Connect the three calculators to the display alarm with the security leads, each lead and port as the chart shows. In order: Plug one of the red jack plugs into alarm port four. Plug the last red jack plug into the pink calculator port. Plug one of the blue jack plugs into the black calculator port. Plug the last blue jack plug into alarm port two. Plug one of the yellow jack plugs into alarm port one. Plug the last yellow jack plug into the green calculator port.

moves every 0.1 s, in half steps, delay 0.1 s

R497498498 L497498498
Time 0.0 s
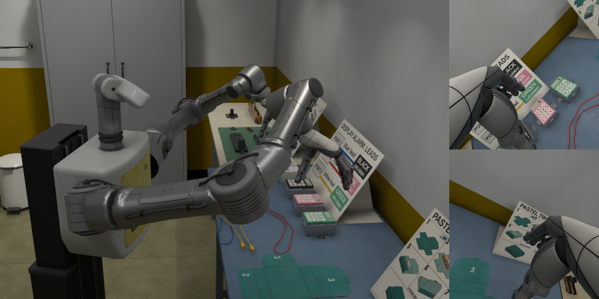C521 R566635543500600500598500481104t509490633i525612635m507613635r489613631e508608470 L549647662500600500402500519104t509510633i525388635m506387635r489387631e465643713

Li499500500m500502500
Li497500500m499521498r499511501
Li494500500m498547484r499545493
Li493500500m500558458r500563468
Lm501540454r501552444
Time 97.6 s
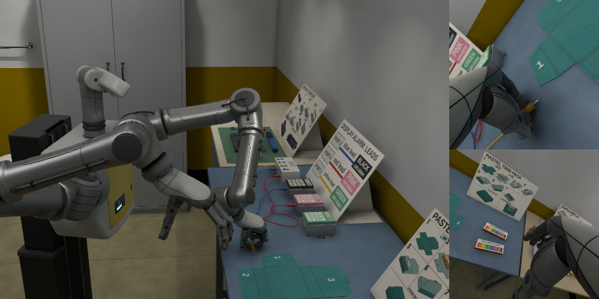C521 R487628462500600500599500485104t509490633i525612635m506613635r489613631e382602443 L525721599495597524402500478000t518459622i519437622m507453576r489456568e519615643

L498480503500498500500t503474487m500500497r500500497
L501458506500492500500t503474487m500500497r500499497
L510440511500482500500t502479490i504519490m500500497r500499497
L518436516500470500500t501484493i503514493m500500497r500499497
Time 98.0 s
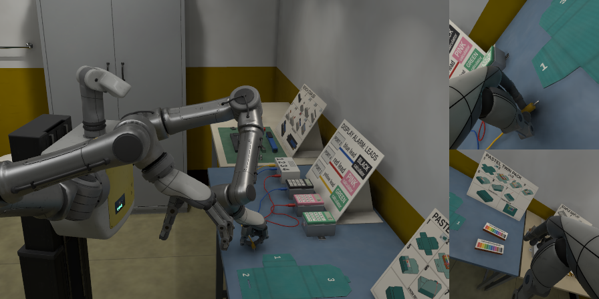C521 R487628462500600500599500485104t509490633i525612635m506613635r489613631e382602443 L526716599494597524403500474000t518458622i519437622m507453572r489456564e518610646

L527444521500464500500t501486494i502513494m500500497r500499497
L532458524500462500500t501483492i503515492m500499497
L534470528502460501500t501484493r500499498
L536476529500460500500t501487494i502512494m500499498r500498499
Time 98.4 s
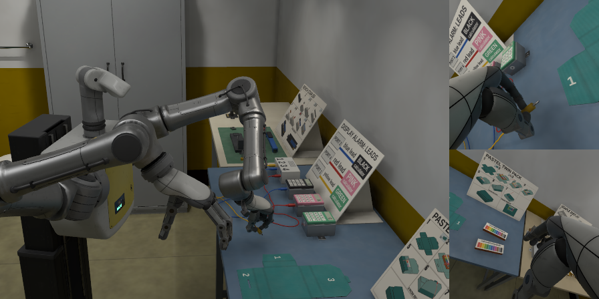C521 R487628462500600500599500485104t509490633i525612635m506613635r489613631e382602443 L531706603488597521413500451000t518458622i519437623m507452568r489455560e516606650

L538482530500460500500t501489495i501511495m500499499
L537484532500460500500t501489495
L537486532500460500500t501487494
L538488533502462501500t502484493i503514493m500500501
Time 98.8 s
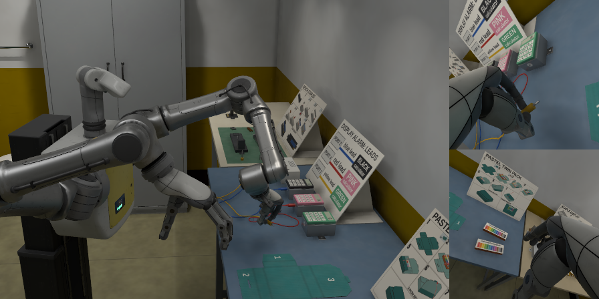C521 R487628462500600500599500485104t509490633i525612635m506613635r489613631e382602443 L538702608482597518429500430000t518459622i519437623m507451567r489453560e516607653

L539492531502462501500t501487494i502512494
L538496530501462498500t501484493i502514493
L537498532501460498500t501482491i502517491r500501500
L535500531500460500500t502479489i504519489
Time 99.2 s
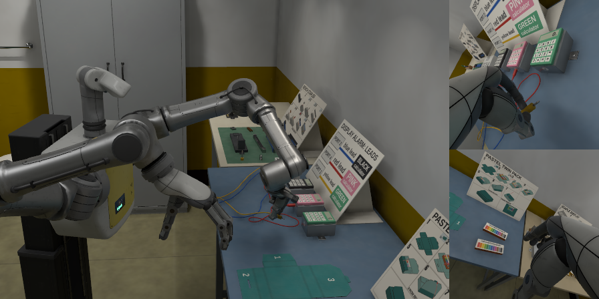C521 R487628462500600500599500485104t509490633i525612635m506613635r489613631e382602443 L547701615477597512454500411000t518458622i519437623m507451568r489453560e517611656

L535502531500462500500t502477488i502521487
L535506531500462500500t503475487i500523485
L531514530500460500500t503474487
L528522527501460498500t503474486
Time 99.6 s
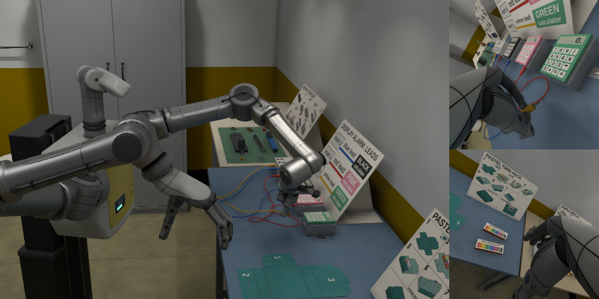C521 R487628462500600500599500485104t509490633i525612635m506613635r489613631e382602443 L554701620475597506478500403000t518458622i520438623m507451568r489454560e518615656

L523538524501464498500t503474486
L515550521498468499500t503474486e509544489
L505554515498478499500t503474486e508544491
L499544506501488498500t503474486e506538490
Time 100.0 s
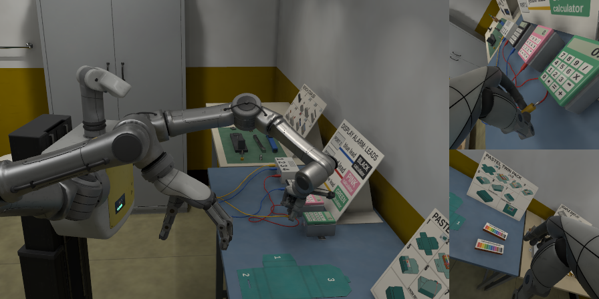C521 R487628462500600500599500485104t509490633i525612635m506613635r489613631e382602443 L559710625474596498507500400000t518459622i519438623m507451568r489454560e520625655

L496526502t503474486e502520492
Lt503478489i504519489m500500499
Lt502484493i503514493m500500498r500499499
L499498502498500499500t501488495i502510496
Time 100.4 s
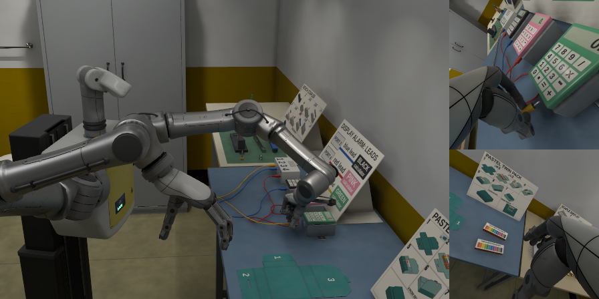C521 R487628462500600500599500485104t509490633i525612635m506613635r489613631e382601443 L559715625474597498510501400000t518459622i519438623m507451568r489454560e521627654

Lt501488495m500499500
L503498502499498494500t501488495i500510495m500500501r500500501
L506496501500496488500
L507494500502496485500
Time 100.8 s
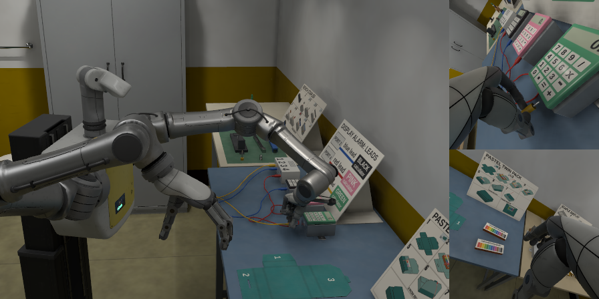C521 R487628462500600500599500485104t509490633i525612635m506613635r489613631e382602443 L560715625476597497510500401000t518458622i519437623m507451567r489453559e520627655

L509496501502496485500
L512498503
L514498504
L514498504
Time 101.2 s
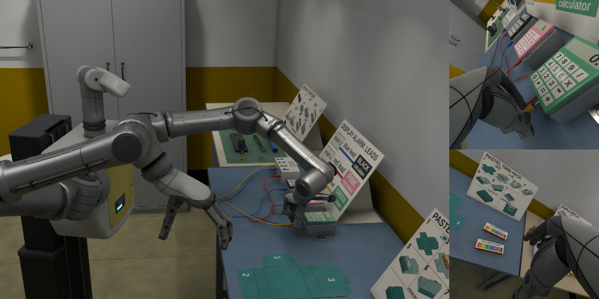C521 R487628462500600500599500485104t509490633i525612635m506613635r489613631e382602443 L563715625485599498513500401000t518459622i519437623m507451567r489453560e520626655

L512500503
L508500502
L502498504499500497500
Lt502485493i503513493
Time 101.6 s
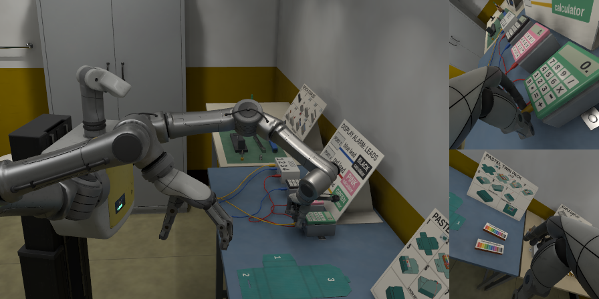C521 R487628462500600500599500485104t509490633i525612635m506613635r489613631e382602443 L565715625484599498513500401000t518458623i519437623m507451567r489453560e521627654

Lt502483491i503515491
L502498501t503479489i504519489m500500501
L506498501t503476487i504521487
L510498504t503474486i505523485
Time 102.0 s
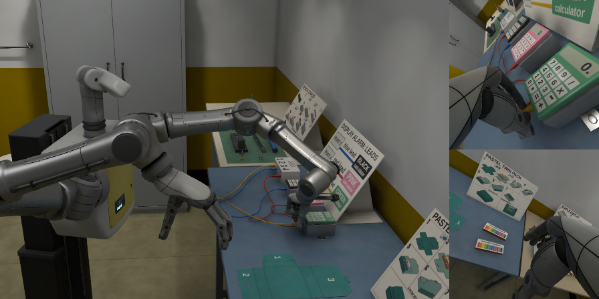C521 R487628462500600500599500485104t509490633i525612635m506613635r489613631e382602443 L565715625485599498513500401000t518458622i519437623m507451567r489453560e520627654

L514498504t503474486
L514498504t503474486
L516498505t503474486
L518498504t503474486
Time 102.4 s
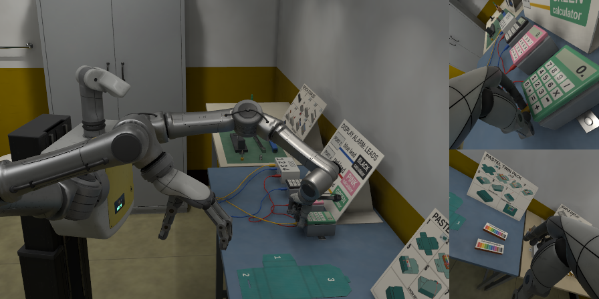C521 R487628462500600500599500485104t509490633i525612635m506613635r489613631e382602443 L567715625485599498513500401000t518458622i519437623m507451568r489453560e521628653

L518498504t503475486
Lt503475486
L510498504t503475486
L505498503t503475486
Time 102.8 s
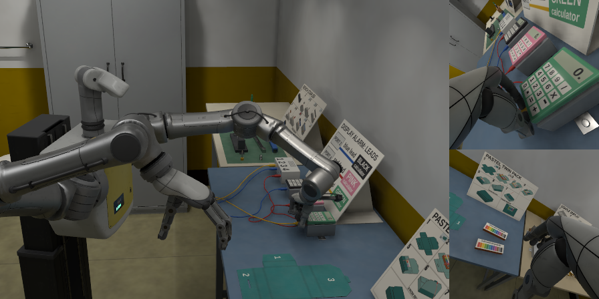C521 R487628462500600500599500485104t509490633i525612635m506613635r489613631e382602443 L568715625485599498513500401000t518458622i519437623m507451568r489453560e521628652

L502498504t503475486
Lt503475486
Lt503475486
Lt503475486
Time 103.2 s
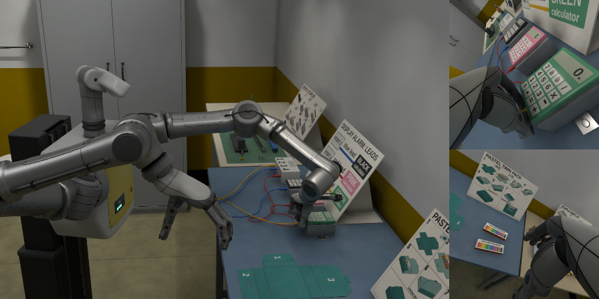C521 R487628462500600500599500485104t509490633i525612635m506613635r489613631e382602443 L568715625486599498513500401000t518458622i519437623m507451568r489453560e521628652

Lt502480490i504518489
Lt500493497i501507497
L501498503t500501500i501500500
Li500499500
L499498502t500501500
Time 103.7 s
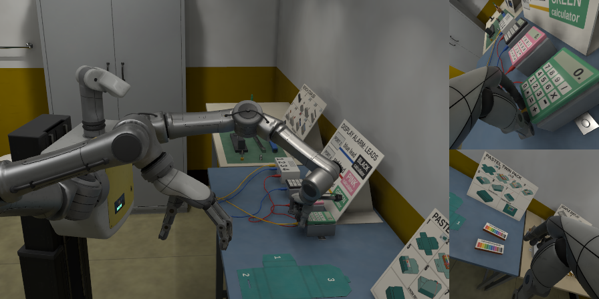C521 R487628462500600500599500485104t509490633i525612635m506613635r489613631e382602443 L568715625486599498513500401000t518459622i519436623m507451568r489453560e521628653

L490496501i500499500
L478496501t500503500i500497500
L474498500t499508500i499494500m500501503r500502503
L474500500t499507500m500501506r500501505
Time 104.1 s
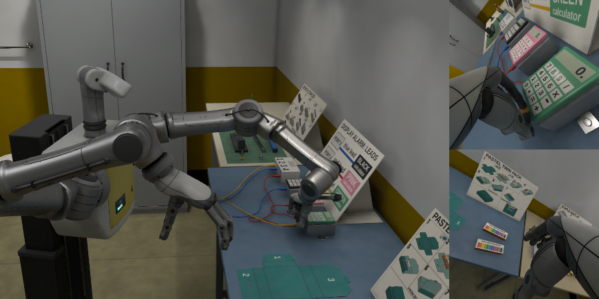C521 R487628462500600500599500485104t509490633i525612635m506613635r489613631e382602444 L565715625486599498513500401003t518461622i519434623m507451568r489453560e520626654

L483500501i499498500m500500506r500501506
Li500501500m500500507r500501506
Lm500501506r500501505
Lr500502504
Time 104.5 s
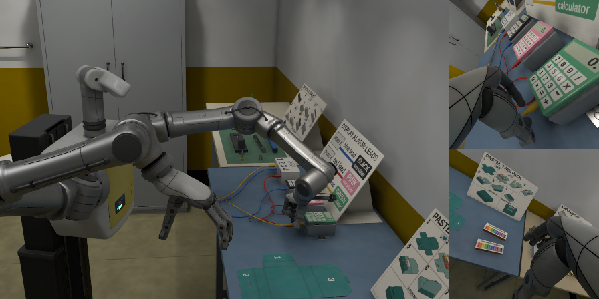C521 R487628462500600500599500485104t509490633i525612635m506613635r489613631e382602443 L563715625486599498513500401010t517467622i518431623m507452576r489455568e520626655

Lr500501503
Lm500500501
L499498502499502506500t500496500i500503501
L501500503498506518500t501495500i501504501
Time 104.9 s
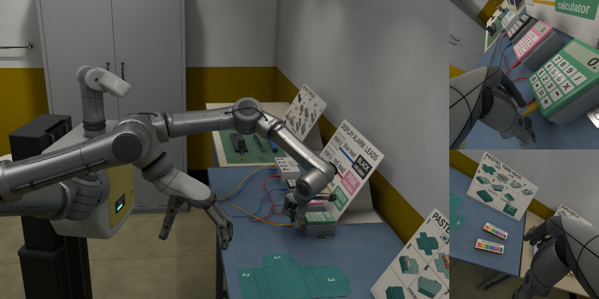C521 R487628462500600500599500485104t509490633i525612635m506613635r489613631e382602443 L563715625486599498513500401009t517467622i518431623m507453579r489456571e520626655

L501502503498506518500t501495500i501505500
L501502503t501495500i501506500
L501500503501500503500t501495500i500506500
L499498502t501495500i500505500
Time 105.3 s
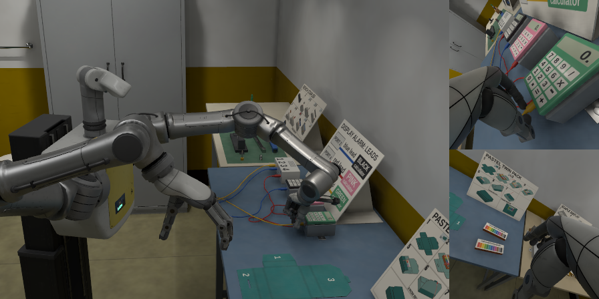C521 R487628462500600500599500485104t509490633i525612635m506613635r489613631e382602443 L563715625476597498510500400000t518461623i519437624m507453580r489456571e521629653

L499498502t501495500i500501499
L503498502t500497499i501504498
L505498503t501491496i502511494m500500498r500500498
L508498502t501486493i503517491m500500496r500500497
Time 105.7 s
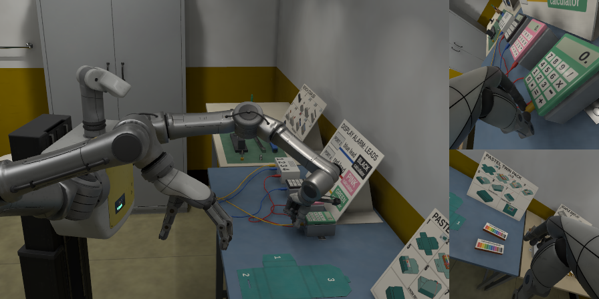C521 R487628462500600500599500485104t509490633i525612635m506613635r489613631e382602443 L563715625475597498510500401000t518458623i519439624m507453580r489456571e521629652

L510500504t502481490i504519488r500500497
L516500505t502482491m500500497r500500497
L517500503t502482491i502519488m500500497r500500497
L512500503498502499500t502482491m500500497r500500497
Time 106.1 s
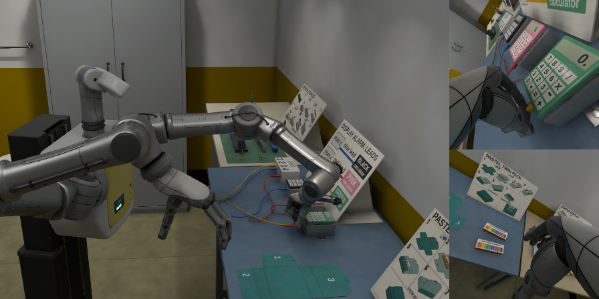C521 R487628462500600500599500485104t509490633i525612635m506613635r489613631e382602443 L564715625475597498510500401000t518457622i520441623m507453576r489456568e521630652

L510500504t502482491m500500497r500499497
L506500501t502482491m500500497r500499497
L505500503t502482491m500500497r500499497
Lt502482491m500500497r500499497
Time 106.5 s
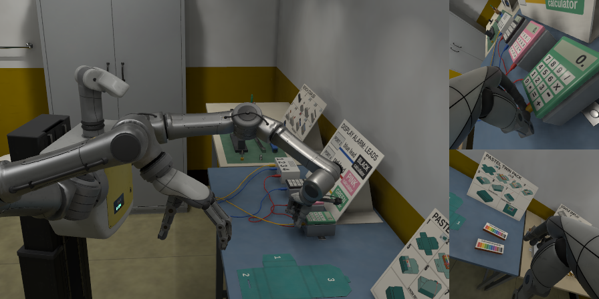C521 R487628462500600500599500485104t509490633i525612635m506613635r489613631e382602443 L564715625475597498510500400000t519457622i520441623m507453571r489455563e521630652

Lt502482491m500499498
Lt502482491m500499498r500499498
Lt502482491m500499499
L503500502500500500500t502484492i503516491m500499500r500500501
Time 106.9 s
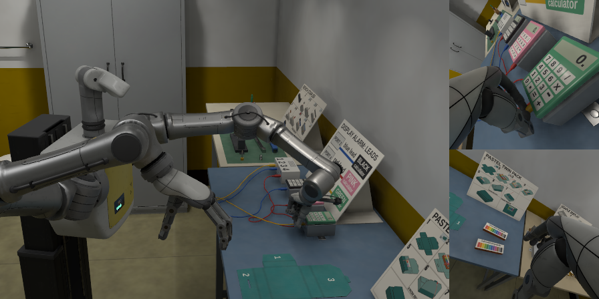C521 R487628462500600500599500485104t509490633i525612635m506613635r489613631e382602443 L564715625475597498510500400000t518457622i520441623m507452568r489454560e521630652

L500500500t500494497i501506496m500501505r500501505
L499500502t499506500i499494500m499499508r500502509
L499498502t498511500i499490500m499501507r500500507
L497498501t498512501i499490501r500501506
L493498500t499507500i499494501m500500502
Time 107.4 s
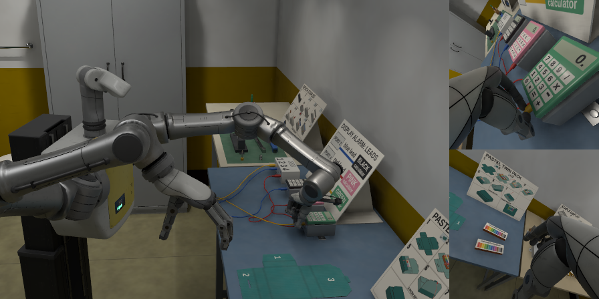C521 R487628462500600500599500485104t509490633i525612635m506613635r489613631e382602443 L564715625475597498510500400002t518462622i519436623m507452575r489455568e521629652

L490496501t500502500i500499500m500500502
L489496503i500501500m500500502
L492496502t500499500m500500502
Lm500500502
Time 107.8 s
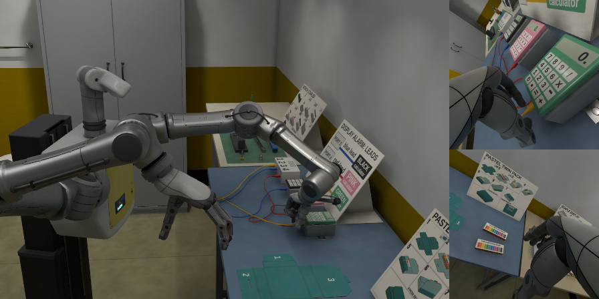C521 R487628462500600500599500485104t509490633i525612635m506613635r489613631e382602444 L563715625475597498510500400010t517468622i518430624m507453578r489456571e521629653

Lm500500502
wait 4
L496500502
hold
hold
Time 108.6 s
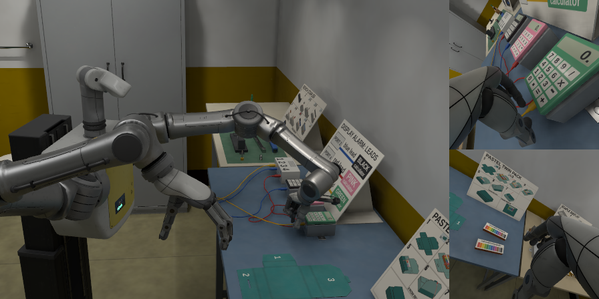C521 R487628462500600500599500485104t509490633i525612635m506613635r489613631e382602443 L563715625475597498510500400010t517468622i518431624m507453580r489456571e521628653

hold
L502480504
L507462504
L514440504
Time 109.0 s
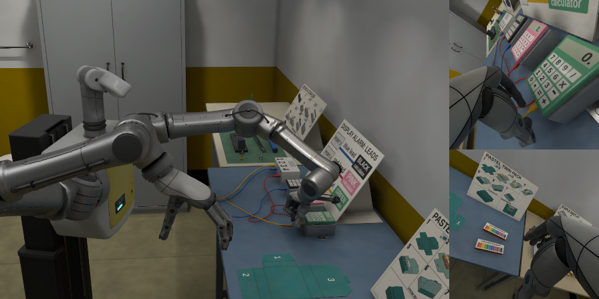C521 R487628462500600500599500485104t509490633i525612635m506613635r489613631e382602443 L563713625475597498510500400010t517468622i518431624m507453580r489456571e521628653

L517426503
L518414504
L517410503e492450483
L508410502e488440481
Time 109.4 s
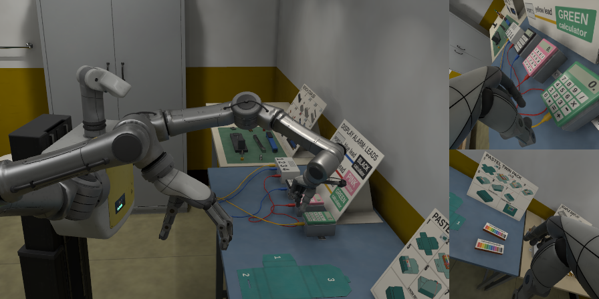C521 R487628462500600500599500485104t509490633i525612635m506613635r489613631e382602444 L567695626475597497510500400009t517468622i518431624m507453580r489456571e519617653

L499414502
L496434502
L496454502
L498476503
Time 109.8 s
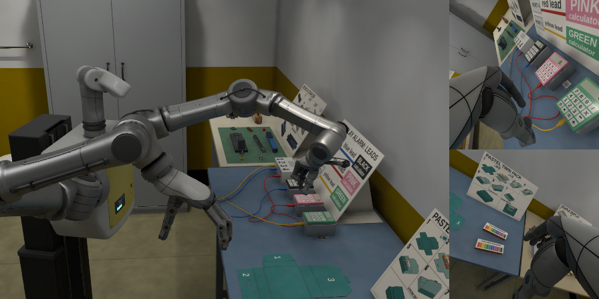C521 R487628461500600500599500485104t509490633i525612635m506613635r489613631e382602443 L567682625476597498510500400009t517468622i518431624m507453580r489456571e517609652

hold
hold
hold
hold
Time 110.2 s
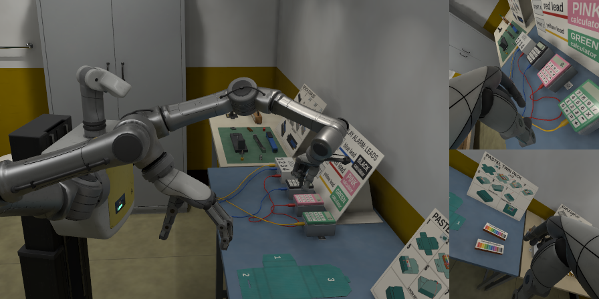C521 R487628462500600500599500485104t509490633i525612635m506613635r489613631e382602443 L568680626475597498510500400009t517468622i518431624m507453580r489456571e517608652

hold
hold
hold
hold
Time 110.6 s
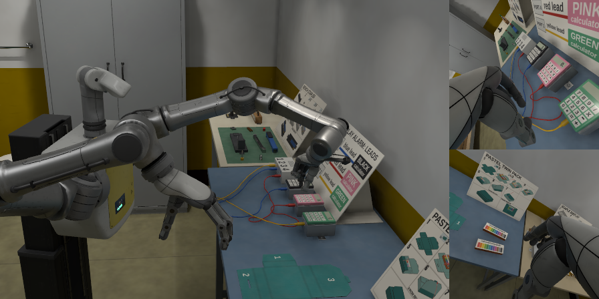C521 R487628462500600500599500485104t509490633i525612635m506613635r489613631e382602443 L568680626475597498510500400009t517468622i518431624m507453580r489456571e517608652

hold
hold
hold
hold
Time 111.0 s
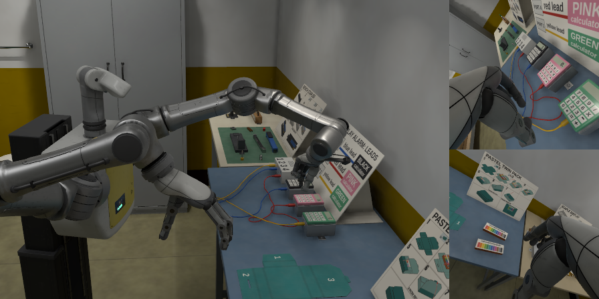C521 R487628462500600500599500485104t509490633i525612635m506613635r489613631e382602443 L568680626475597498510500400009t517468622i518431624m507453580r489456571e517608652

done
